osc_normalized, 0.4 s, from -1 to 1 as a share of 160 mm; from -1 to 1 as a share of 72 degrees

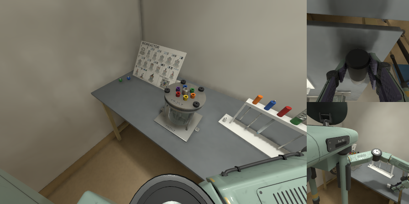R 386 -506 835, 12 55 -83, -97 23 1, 41. Base. Head 22 45. Camera 232 30 1351, 66 26 -70, 37 -93 0

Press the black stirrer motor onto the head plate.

[-0.001, 0.000, 0.118, 0.000, 0.000, 0.000, 0.47, 0.000, 0.000, 0.000, 0.000, 0.000]
